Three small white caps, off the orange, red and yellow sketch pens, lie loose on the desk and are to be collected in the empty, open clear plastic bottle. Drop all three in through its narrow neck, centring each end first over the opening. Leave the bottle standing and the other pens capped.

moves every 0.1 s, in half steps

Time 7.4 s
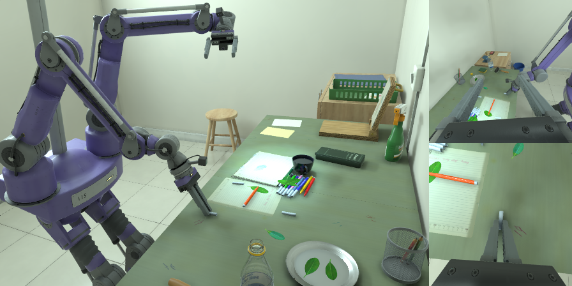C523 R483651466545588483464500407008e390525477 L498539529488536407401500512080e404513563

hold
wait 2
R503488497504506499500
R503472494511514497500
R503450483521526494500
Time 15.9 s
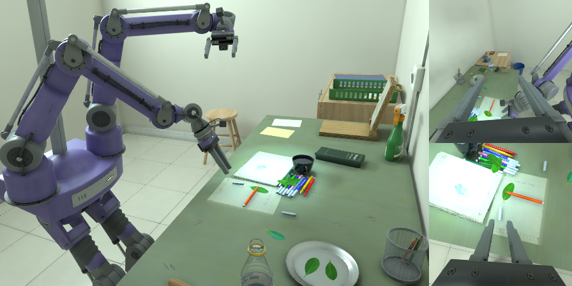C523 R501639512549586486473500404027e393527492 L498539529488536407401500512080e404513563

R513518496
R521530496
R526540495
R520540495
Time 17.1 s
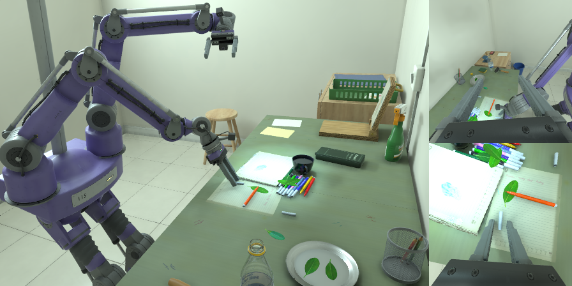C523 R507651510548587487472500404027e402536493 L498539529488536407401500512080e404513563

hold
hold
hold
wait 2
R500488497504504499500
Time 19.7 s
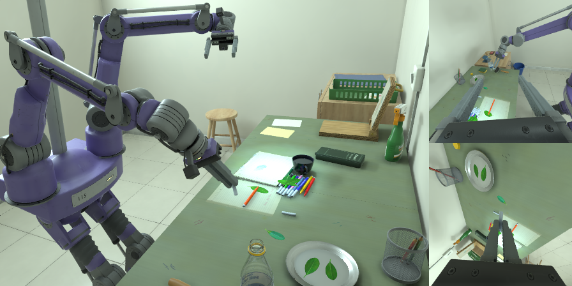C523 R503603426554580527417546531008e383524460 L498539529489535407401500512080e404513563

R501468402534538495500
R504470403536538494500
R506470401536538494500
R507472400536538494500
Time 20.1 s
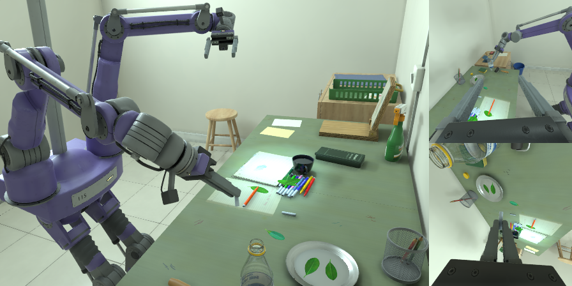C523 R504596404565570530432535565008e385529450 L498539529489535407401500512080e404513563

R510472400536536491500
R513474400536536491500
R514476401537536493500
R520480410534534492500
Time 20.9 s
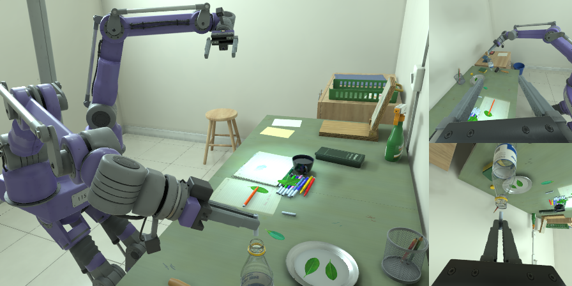C523 R511588369583551525471501596008e391547432 L498539528489536407401500512080e404513563

R504500496501502499500
hold
hold
hold
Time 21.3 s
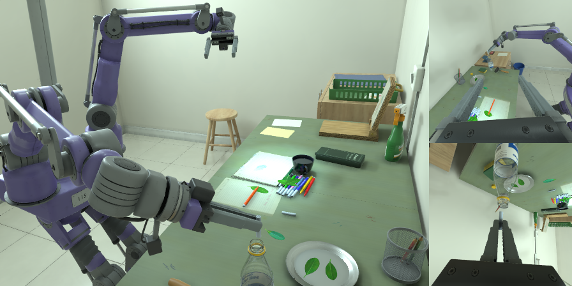C523 R512588369583550524472500596008e391548431 L498539528488536407401500512080e404513563

R497504500
R496510501
R497516500
R497522500
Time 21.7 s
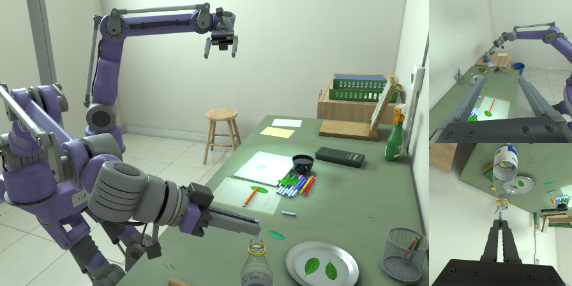C523 R511591369583550524472501596008e391548431 L498539529488536407401500512080e404513563

R499522499
R500518500
R500514500
R500508500500500500519
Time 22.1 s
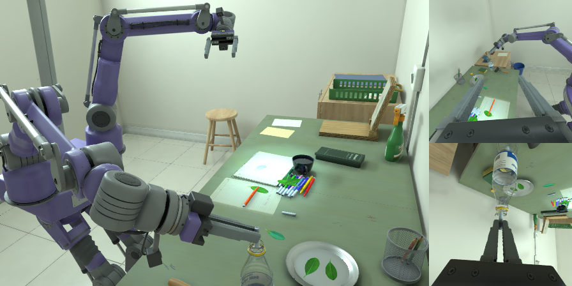C523 R511594369583550524472501596008e391548431 L498539529488536407401500512080e404513563

R500504500
hold
hold
hold
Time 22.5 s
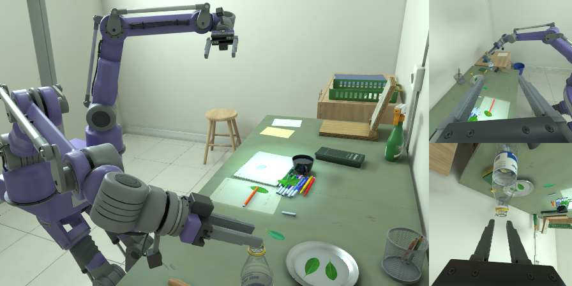C523 R511595369583550524472500596027e391548431 L498539529488536407401500512080e404513563

hold
hold
hold
hold
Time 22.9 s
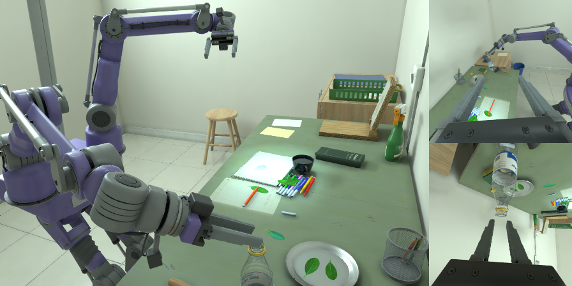C523 R511595369583550524472500596027e391548431 L498539529488536407401500512080e404513563

R493498510494496503500
R487496524487488504500
R490500553474478505500
R499508581463470507500
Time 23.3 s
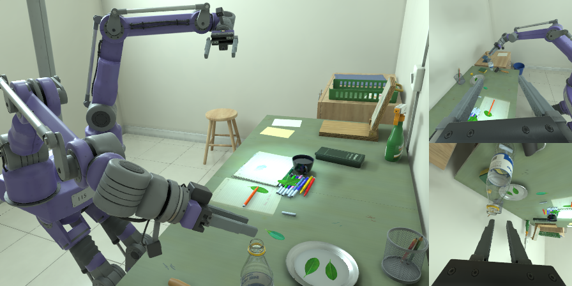C523 R509595377578556526460513591027e390544434 L498539528488536407401500512080e404513563

R509516596456466511500
R514522599453462511500
R518524598452458510500
R520524597450458511500
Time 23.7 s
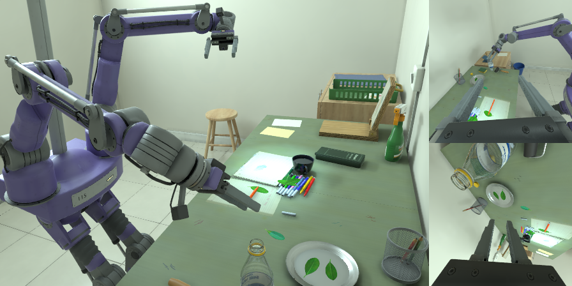C523 R512600399566571525434539565027e391536446 L498539528488536407401500512080e404513563

R520526597450456511500
R523528597450454508500
R524530595452454504500
R527530593452454501500
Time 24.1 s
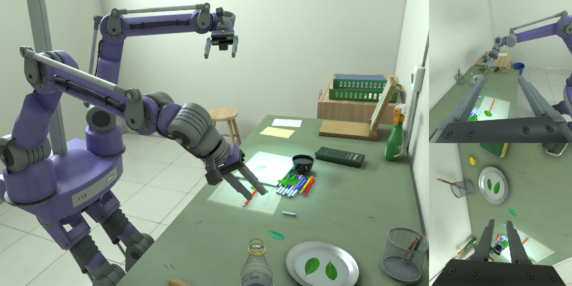C523 R517606421555582516417552520027e392532456 L498539529488536407401500512080e404513563

R529532591450452500500
R530534590449452499500
R531536586451454497500
R532538583449456499500
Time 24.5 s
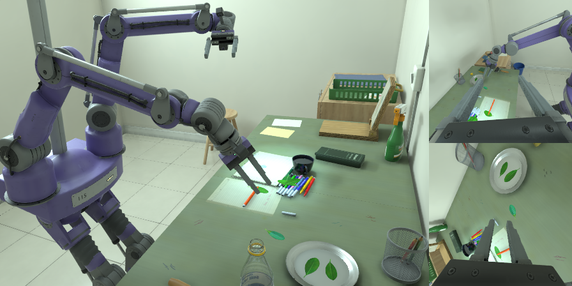C523 R524614440553585503420551469027e395531465 L498539529488536407401500512080e404513563

R532540580449456501500
R533544576449456504500
R533552573449454507500
R533560567450454511500
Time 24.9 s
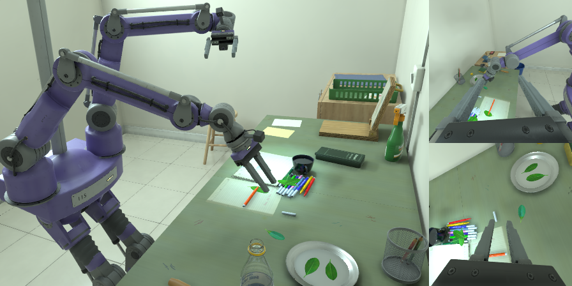C523 R531625457552585487437527427027e401535473 L498539529489536407401500512080e404513563

R532564552457456513500
R529564536464460512500
R518552519476472509500
R508534506484482507500
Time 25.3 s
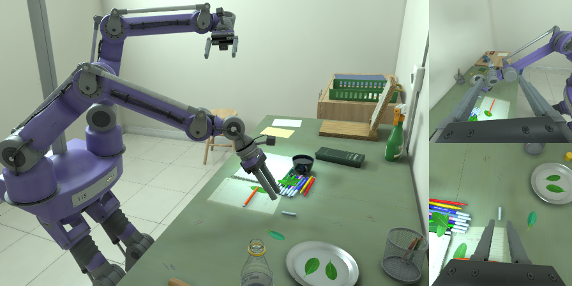C523 R536637464549585480458503409027e410544478 L498539529489536407401500512080e404513563

R504516502493490504500
R503506500
R501502499500500500500
hold
hold
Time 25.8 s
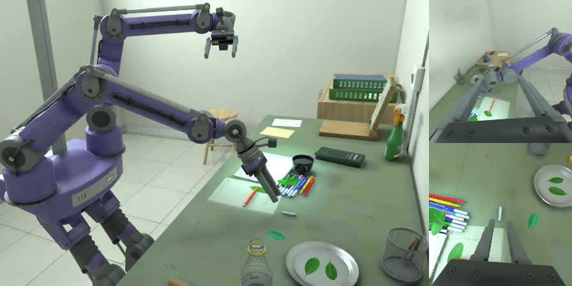C523 R537639464549585479461500408027e411546478 L498539529488536407401500512080e404513563

R506508497
R513518496
R521530491
R527540488499502499500
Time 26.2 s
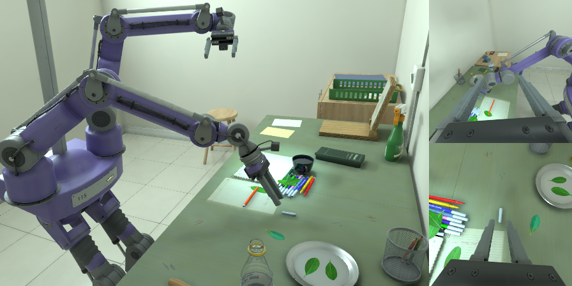C523 R540642463549585479461500408027e414550478 L498539529489536407401500512080e404513563

R523540489
R516534493
R510524496
R504514499
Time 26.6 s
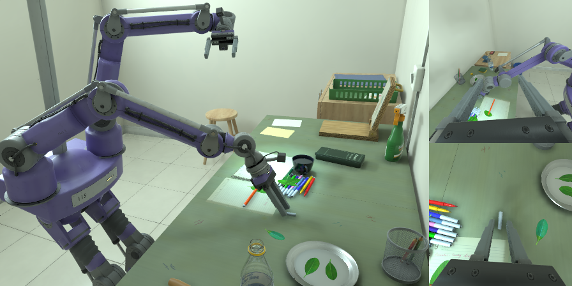C523 R544650461549584478460500408027e418558477 L498539529489536407401500512080e404513563

hold
R500502500
R500500500500500500473
hold
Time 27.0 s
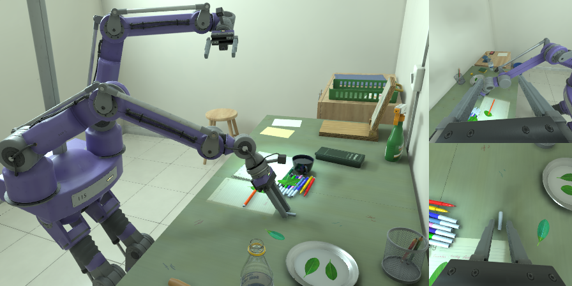C523 R544651461549584478460500408027e418558477 L498539529488536407401500512080e404513563

hold
hold
hold
hold
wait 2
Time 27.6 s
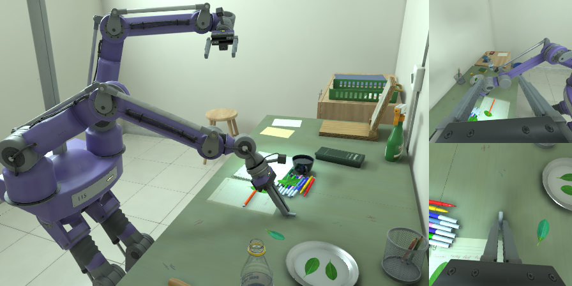C523 R544651461549584478460500408008e418558477 L498539529488536407401500512080e404513563

R499488499506506497500
R499472496511514495500
R492452483520524492500
R482434470530534488500
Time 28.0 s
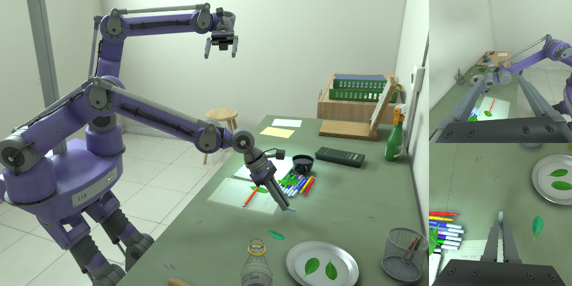C523 R543643459550584481447513416008e416554476 L498539529488535407401500512080e404513563

R474428455540542487500
R469428447544544489500
R466434441546542490500
R465442437547542491500
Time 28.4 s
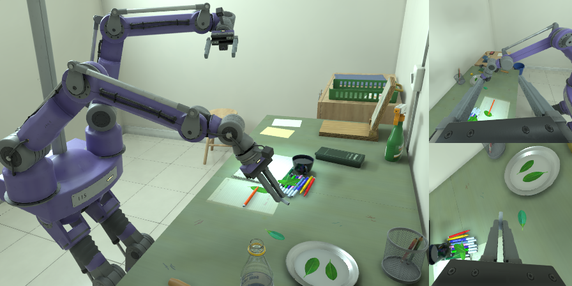C523 R536627447553585493426542447008e407542469 L498539529488535407401500512080e404513563

R465446434547542494500
R464448432547540497500
R462452431547540500500
R462452428547542503500
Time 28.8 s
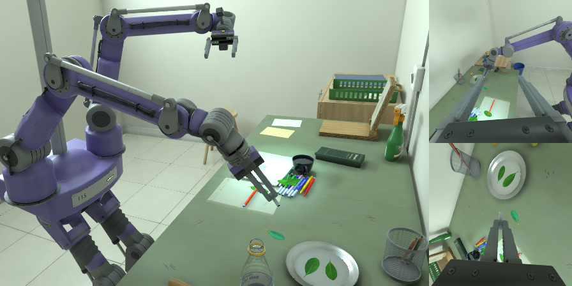C523 R527616431554584506416554491008e400536462 L498539529488535407401500512080e404513563

R463452425547542503500
R463454423547542500500
R463456420545542498500
R464458418544542497500
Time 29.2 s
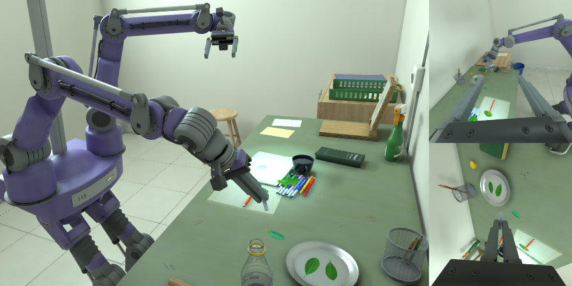C523 R519606414557580518421549537008e395535454 L498539529488535407401500512080e404513563

R468458417544542494500
R470458416545540493500
R470460413545540493500
R471462411544538491500
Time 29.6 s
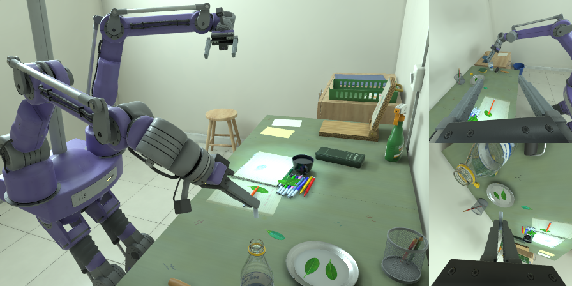C523 R512596394568569524441532574008e391536446 L498539529488535407401500512080e404513563

R477464409544538491500
R481466408544536491500
R491474415538532491500
R501482425533528494500
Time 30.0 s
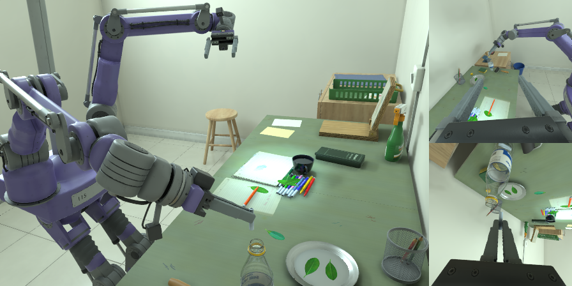C523 R510590375578557525464508593008e390542436 L498539528489536407401500512080e404513563

R507490446523520495500
R511496468513512496500
R508500485507506499500
R503502494
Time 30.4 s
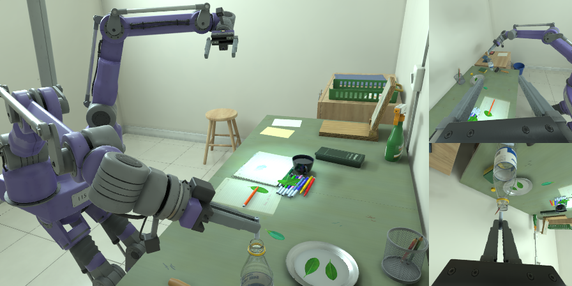C523 R511589368581553524472499596008e391549431 L498539529488536407401500512080e404513563

R501500499
hold
hold
hold
R499508501
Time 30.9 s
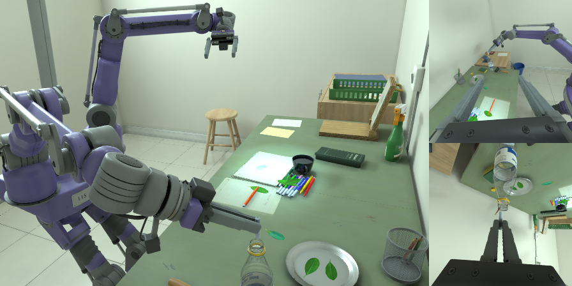C523 R511589368581553524472500596008e391549431 L498539529488536407401500512080e404513563

R497516503
R497520503
R499522501
R500518500
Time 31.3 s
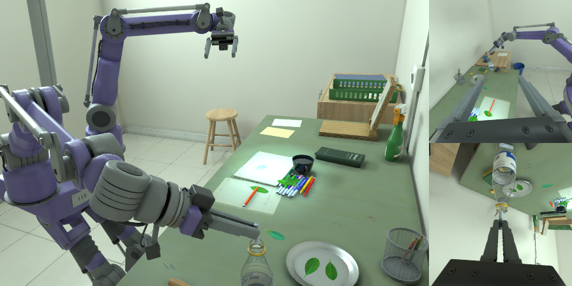C523 R511593369581553524472500596008e391549431 L498539529488536407401500512080e404513563

R500512500500500500520
R500506500
hold
hold
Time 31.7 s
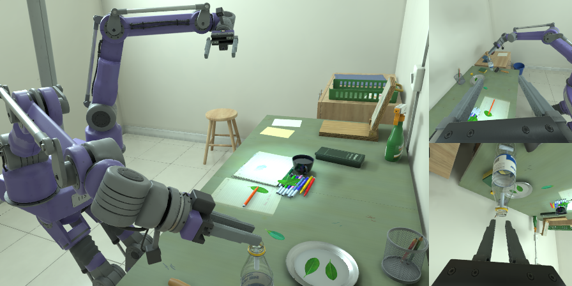C523 R511594369581553524472500596027e391549431 L498539529488536407401500512080e404513563

hold
hold
hold
hold
R490496498498500504540
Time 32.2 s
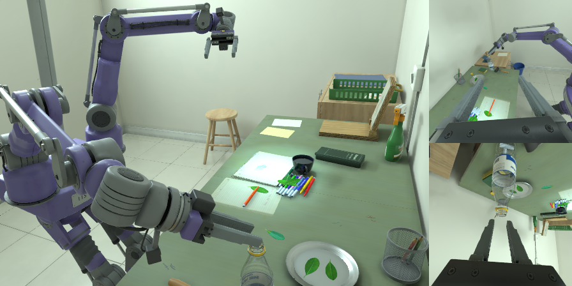C523 R511594369581553524472500596028e391549431 L498539529488536407401500512080e404513563

R475492496497500506540
R453488494495500510540
R432484495494500517538
R418484498494498522500
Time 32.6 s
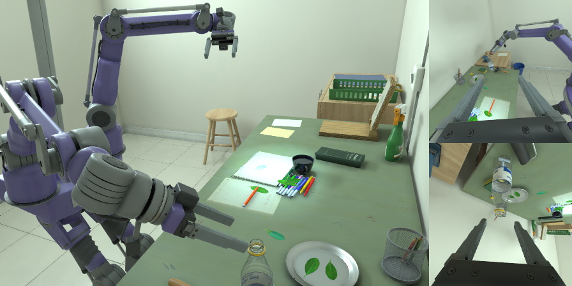C523 R501592368576561522472501596068e387542433 L498539528488536407401500512080e404513563

R411486499492498524500
R408488502492500524500
R408488504494500525500
R416490505495500524500
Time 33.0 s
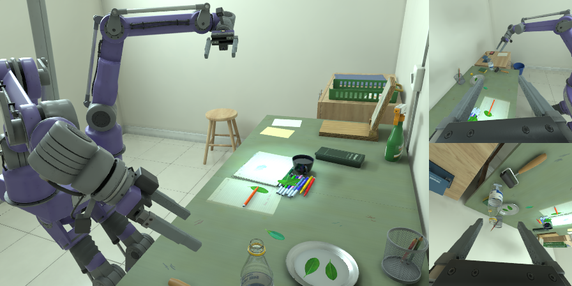C523 R481589368564575519471501596080e379531440 L498539529488535407401500512080e404513563

R429494504495500518500
R449496504497500514500
R469498502498500510500
R484498501
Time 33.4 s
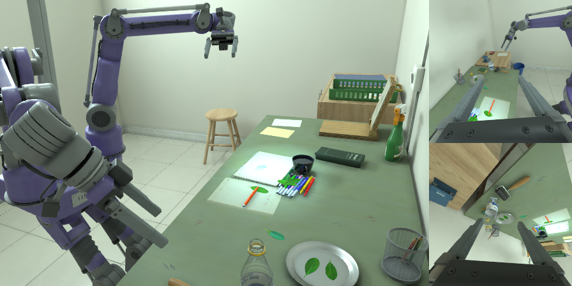C523 R469588369555582516472500596080e375526443 L498539529488535407401500512080e404513563

R494500500
hold
hold
hold
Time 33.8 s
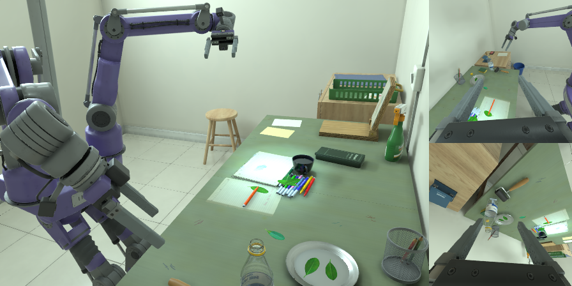C523 R468588368555582516471500596080e375526444 L498539529488536407401500512080e404513563

hold
hold
hold
hold
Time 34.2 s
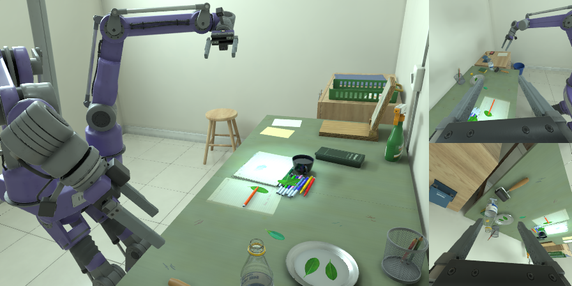C523 R468588368555582516471500596080e375526444 L498539529488536407401500512080e404513563

hold
hold
hold
hold
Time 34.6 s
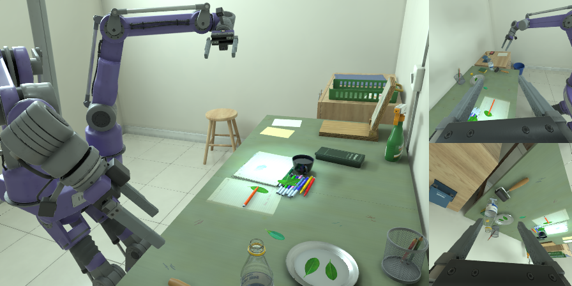C523 R468588368555582516471500596080e375526444 L498539529488536407401500512080e404513563

done
